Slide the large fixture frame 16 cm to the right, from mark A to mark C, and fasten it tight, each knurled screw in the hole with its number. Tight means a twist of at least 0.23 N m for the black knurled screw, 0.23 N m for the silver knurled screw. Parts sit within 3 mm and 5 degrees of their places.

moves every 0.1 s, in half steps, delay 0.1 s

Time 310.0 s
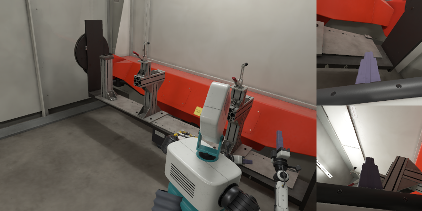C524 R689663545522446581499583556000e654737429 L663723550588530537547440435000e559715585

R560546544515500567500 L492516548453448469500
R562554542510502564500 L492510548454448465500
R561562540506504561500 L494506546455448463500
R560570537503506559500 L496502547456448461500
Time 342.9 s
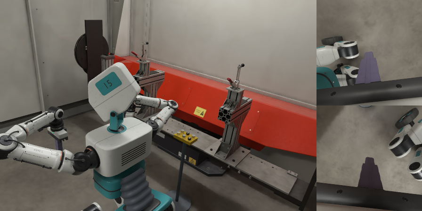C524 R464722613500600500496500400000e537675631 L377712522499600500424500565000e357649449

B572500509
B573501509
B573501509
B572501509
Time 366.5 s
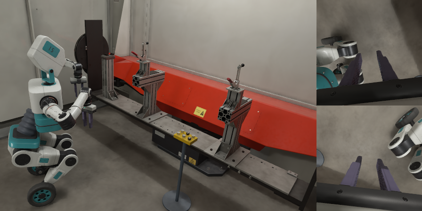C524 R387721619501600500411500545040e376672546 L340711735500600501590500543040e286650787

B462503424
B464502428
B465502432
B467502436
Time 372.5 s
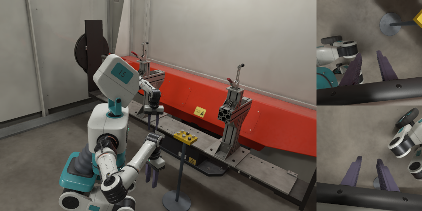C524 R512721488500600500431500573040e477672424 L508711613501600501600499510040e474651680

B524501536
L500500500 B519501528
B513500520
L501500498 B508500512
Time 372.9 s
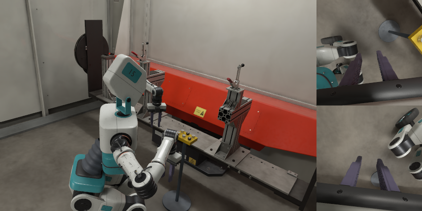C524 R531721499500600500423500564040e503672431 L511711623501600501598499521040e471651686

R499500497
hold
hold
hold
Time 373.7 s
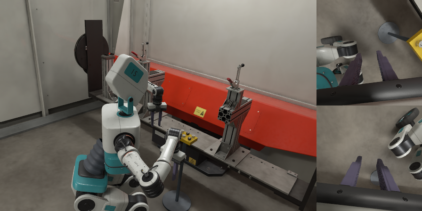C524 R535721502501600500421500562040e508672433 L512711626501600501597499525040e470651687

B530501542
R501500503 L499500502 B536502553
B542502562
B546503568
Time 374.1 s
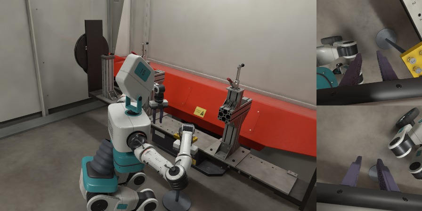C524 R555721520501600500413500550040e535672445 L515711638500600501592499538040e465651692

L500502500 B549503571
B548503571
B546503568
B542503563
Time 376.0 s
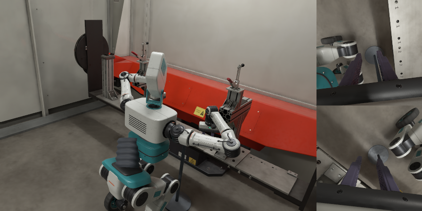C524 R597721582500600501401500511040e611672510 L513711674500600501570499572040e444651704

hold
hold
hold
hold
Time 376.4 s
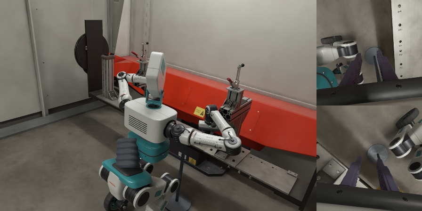C524 R597721585500600500400500508040e614672514 L510711675500600501567499574040e441651703

L520500481500496500500
L544502459500494500500
L565502440500494500500
L578504430498492499500e606456483
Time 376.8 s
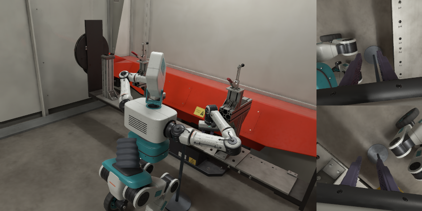C524 R597721585500600500400500508040e614672513 L515711671500600501566499575040e448648703

L587506422498492499500e613458472
L590506419499492497500e616468463
L591508417499494497500e614476456
L588512420498494499500e608484450
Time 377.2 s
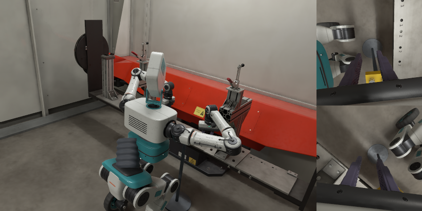C524 R597721585501600500400501508040e614672514 L533713654499600501561500579040e473639697

L584516425498492499500e598494449
L575520433499492497500e584502451
L555524450499494497500e560506462
L535524469499494497500
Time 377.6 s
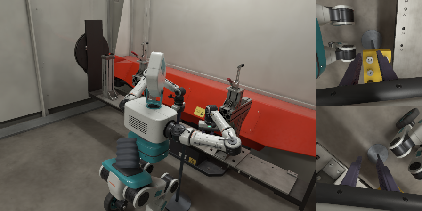C524 R597721585501600500400501508040e614672514 L552716638499600501557500582040e496637685

L519514487
hold
L500500500
hold
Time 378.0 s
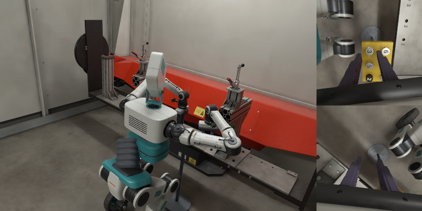C524 R597721585500600500400500508040e614672514 L557719633499600500554500584040e501638682

L500500500
hold
L500504500
L499518502
L501530504
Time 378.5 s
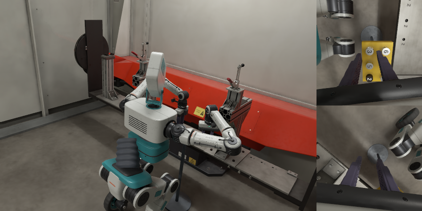C524 R597721585500600501400500508040e614672513 L556720633500600500554500584040e501638682

L501532504
L500530500
L500524500
L500518500
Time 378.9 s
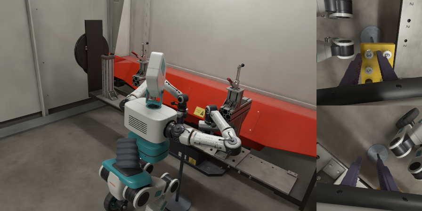C524 R597721585500600501400500508040e614672513 L556726634500600500554500584040e503641683

L500512500
L500506500500500500474
hold
hold
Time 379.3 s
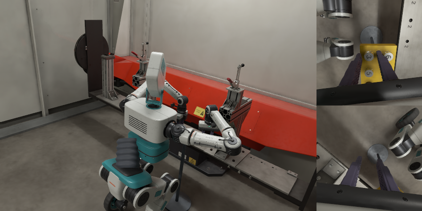C524 R597721585500600501400500508040e614672513 L556729634500600500554500584040e504642684

hold
hold
hold
R497502501500498500500 L500498500
R481508513503486505500 L500490500
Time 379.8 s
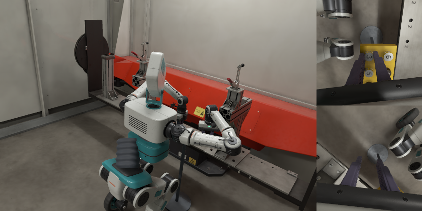C524 R597721585500600501400500508040e614672513 L556729634500600500554500584023e504642684

R464514529506474508500 L500478500e492486498
R452510548506470508500 L500466500e489480496
R444502566502470507500 L499458504500496500500
R446492580499474502500 L494464527501476496500
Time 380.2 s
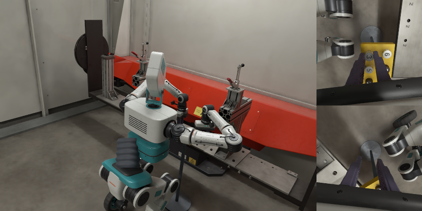C524 R588723593495600503401495489040e616670519 L556724634500600500554500584023e502640683

R451484583501478498500 L486476552500454494500
R457480579499484496500e507454611 L479486581500446492500e431482533
R466482569498488493500e498456600 L477490602502448492500e419488538
R477490554500490494500e494472574 L473494613502448492500e417498539
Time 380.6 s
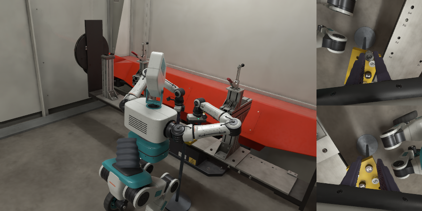C524 R578720610497600500403497474040e621660545 L553719648505600501523497597023e491636688

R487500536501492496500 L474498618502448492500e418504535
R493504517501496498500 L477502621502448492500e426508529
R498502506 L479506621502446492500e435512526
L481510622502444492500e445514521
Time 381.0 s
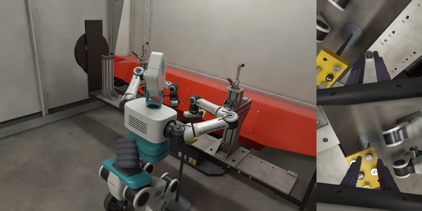C524 R575719617500600500405500469040e620656557 L547719675510599505482497598023e473637696

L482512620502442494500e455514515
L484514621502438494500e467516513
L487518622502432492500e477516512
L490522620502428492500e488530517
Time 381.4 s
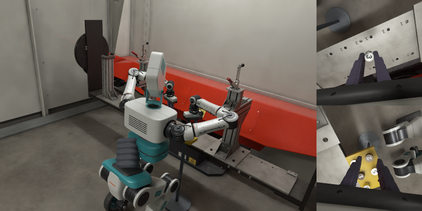C524 R575719617500600500405500469040e620656557 L543722702512599511439499579023e462641700

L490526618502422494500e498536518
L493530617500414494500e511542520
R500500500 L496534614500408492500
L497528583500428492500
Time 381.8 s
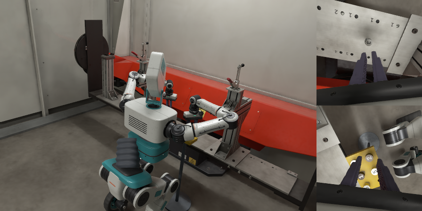C524 R575719617500600500405500469040e620656557 L541728728508598516404503528014e462648704

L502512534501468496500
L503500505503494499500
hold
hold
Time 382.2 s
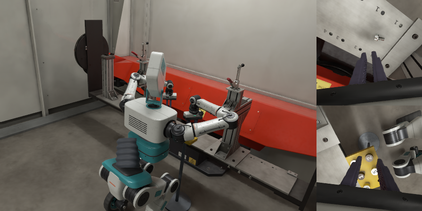C524 R575720617500600500405500469040e620656557 L541730736506598518400505504014e465652705

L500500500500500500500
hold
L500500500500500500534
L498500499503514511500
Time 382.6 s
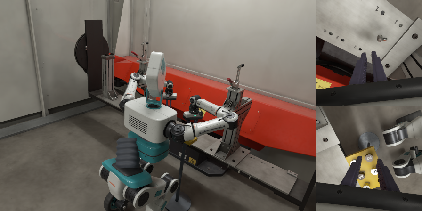C524 R575719617500600500405500469040e620656557 L540730736506598519400505504014e465651705

L496500501508536530500
L496502501508548540500
L496504501507552544500
L494508500503554545500e562516490
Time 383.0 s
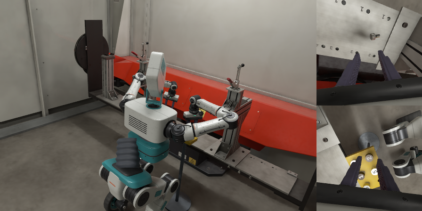C524 R575719617500600500405500469040e620656557 L540731736489597524407482532048e473651704

L492514500497558545500
L490522499490562545500
L490526499484566543500
L490532497479570542500
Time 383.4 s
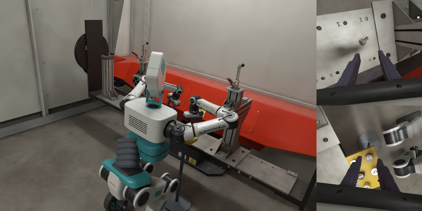C524 R575719617500600500405500469040e620656557 L538734735469591529442458570048e486655702

L490536497472572542500
L491538495465572539500e530526492
L492540493462572536500
L490536493460570536500
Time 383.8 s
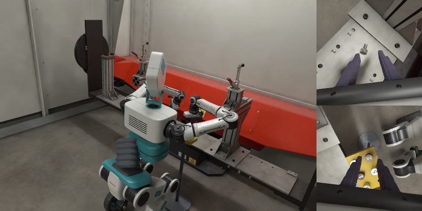C524 R575720617500600500405500469040e620656557 L536742735458586528501469595048e493662700

L492532493457566537500
L492534498468548528500
L489540503488520513500
L486540506
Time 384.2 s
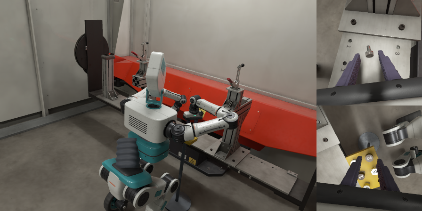C524 R575719617500600500405500469040e620656557 L533750734449583524544500590048e499670699

L489532507e497510503
L492524504
L496518501
L496512501
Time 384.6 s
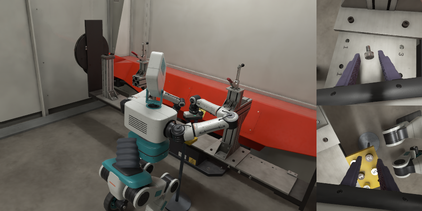C524 R575719617500600500405500469040e620656557 L531757735449582525544500590048e499673700

L497506501500500500466
L499504502
hold
hold
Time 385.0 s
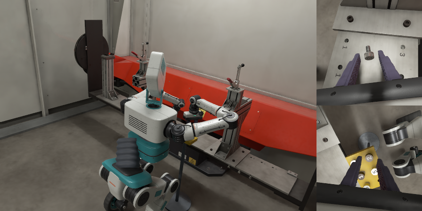C524 R575720617500600500405500469040e620656557 L531758735449582525544500590048e498674700

hold
hold
hold
L500494500
L500486500
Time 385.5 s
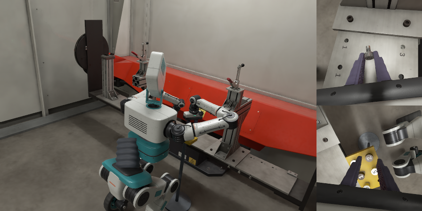C524 R575719617500600500405500469040e620656557 L531758735449582525544500590023e498674700

L500474500
L500460500
L500464500
hold
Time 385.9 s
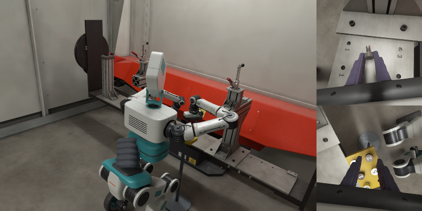C524 R575719617500600500405500469040e620656557 L531752735449583525544500590023e497671700

hold
L501498503503496499500
L505494512523466486500
L507492523546436474500e503488497
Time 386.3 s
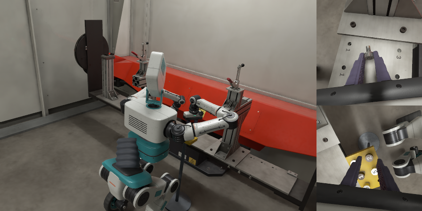C524 R575719617500600500405500469040e620656557 L531751736450583525539496592023e497670700

L509496532555422471500
L512498535556420469500
L509502538557424465500e496516505
L509500538557428463500e489512507
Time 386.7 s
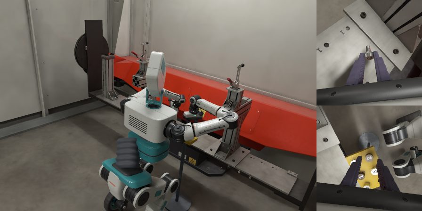C524 R575720617500600500405500469040e620656557 L533750743452582531478455586023e498670699

L509500538555434458500e487498509
L508500536553438456500e477496512
L508498534551444451500e467498519
L509496530550450448500
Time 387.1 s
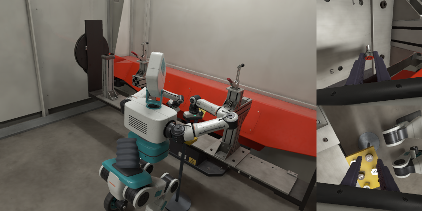C524 R575720617500600500405500469040e620656557 L535750751460581543427443539023e495671701

L509492526544454445500
L507492523539458441500
L509494519536460438500
L509498513531462441500
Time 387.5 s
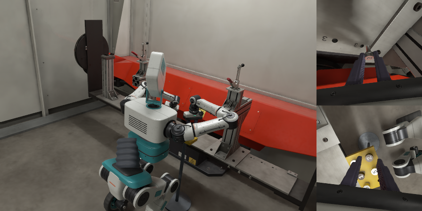C524 R575719617500600500405500469040e620656557 L537749757477577559403476494023e485669706

L504500508518476462500
L501500503e496496501
L500500500501498498500
hold
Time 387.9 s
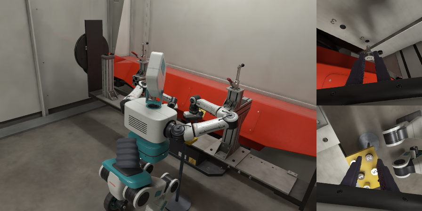C524 R575720617500600500405500469040e620656557 L538749758486574566402500479023e479669708

L500500500
hold
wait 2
L500502500
L499516502
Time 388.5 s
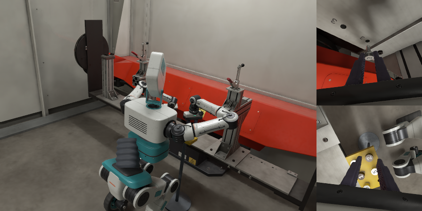C524 R575719617500600500405500469040e620656557 L538749758485574565402500478023e479669708

L499528504
L499524504
L500514500
L500508500
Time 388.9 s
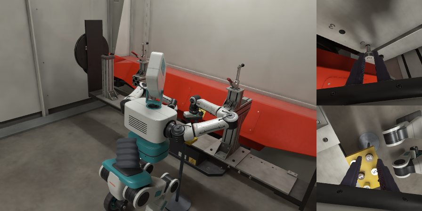C524 R575719617500600500405500469040e620656557 L538753759485574565402500478023e480671708

L500506500
L500506500
L500506500
L500506500
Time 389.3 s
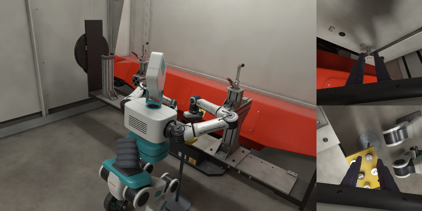C524 R575719617500600500405500469040e620656557 L538755759485574565402500478023e480672708

L500504500
L500502500
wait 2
L500502500
L500506500
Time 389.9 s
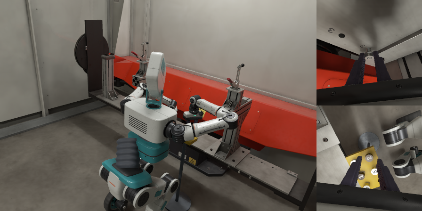C524 R575719617500600500405500469040e620656557 L538756759485574565402500478023e480673708

L500506500
L500506500500500500517
hold
hold
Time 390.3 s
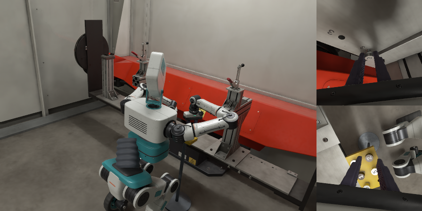C524 R575719617500600500405500469040e620656557 L538757759485574565402500478023e480674708

hold
hold
hold
L501498498
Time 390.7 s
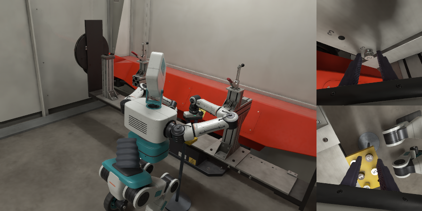C524 R575719617500600500405500469040e620656557 L538757759485574565402500478040e480674708

L502488494
L502474486
L505452478e497468497
L505438476e493460496
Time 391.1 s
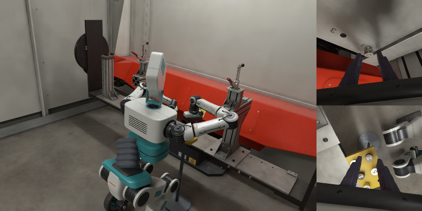C524 R575720617500600500405500469040e620656557 L538753757486574565402500478040e480672708

L503454484
hold
hold
hold
R500516500 L497500503493472489500
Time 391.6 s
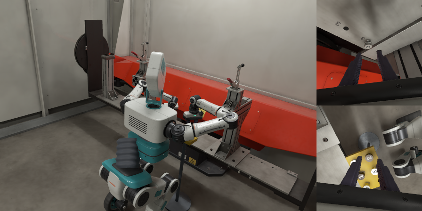C524 R575720617500600500405500469040e620656557 L539745754486574565402500478040e479667707

R499532502 L494502506488444479500
R499534502 L494506506488434479500
R500530500 L493508502490432484500e549522484
R500524500 L494508498493430483500e554518481
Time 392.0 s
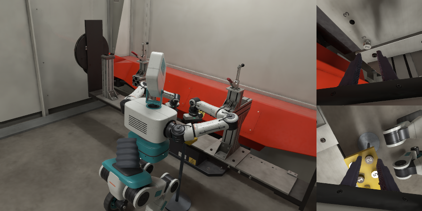C524 R575725617500600500405500469040e621659557 L537746755474581553416508446040e484670706

R500516500 L499504496496428480500
R500510500 L499500496498428474500
R500506500500500500474 L501494498497430468500
R500502500 L501488503497434463500
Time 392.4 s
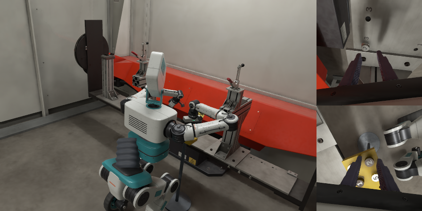C524 R575729617500600500405500469040e621660558 L537747754464588531459515410040e494675703

R500498500 L502484507495440463500
R500490500 L503482509491446462500
R500480500 L502484513489450461500
R500466500 L502492513488454465500
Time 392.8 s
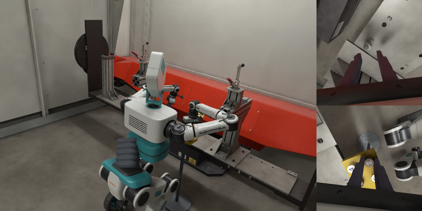C524 R575728617500600500405500469024e621660558 L537744755481597512510514402040e488675705

R503454503501500498500 L503502511486458471500e474502511
R515450513499500489500e487464515 L502504507490474484500e489500501
R527452527496502478500 L499500504497492495500
R539450543498502466500 L500500500
